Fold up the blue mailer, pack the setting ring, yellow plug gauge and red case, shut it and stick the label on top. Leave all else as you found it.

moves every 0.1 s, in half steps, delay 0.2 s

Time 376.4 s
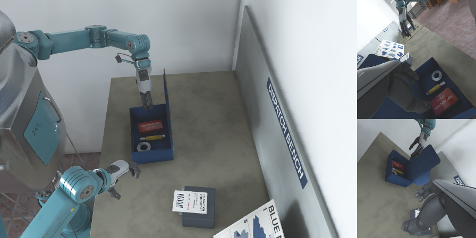C549 R454711365517599500551492586067t515505624i521588625m504588626e388692297 L462717459501600500475500597059t515491624i521417626m504416625e407688529

R502462500e497460503 L500462500e494470490
R502462500e497460503 L502462500e494472488
R500466500e495462503 L500468500e494474488
R500480500e493472503 L500480498e494482488
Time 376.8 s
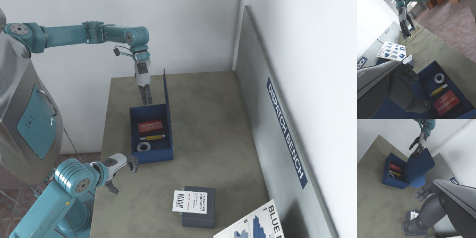C549 R454702365517599500551492586067t515505624i521588625m504588626e387684297 L462708459501600500475500597059t515491624i521417626m504416625e406681527

Le496496491
hold
hold
hold
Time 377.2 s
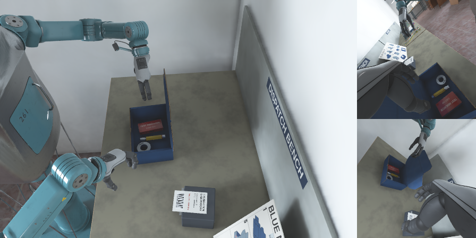C549 R454698365517599500551492586067t515505624i521588625m504588626e386678298 L462703459501600500475500597059t515491624i521417626m504416625e405678524

hold
R500508518513506499500t500496500i500505500m500505500 L500490498502500484500t500495500i500504500m500505500
R501516539525510497500t500490500i500510500m500511500 L503482497505502468500i500505500
R500520547530512494500t500485499i500515499m500515499 L501480494506502462500t500495500m500505500
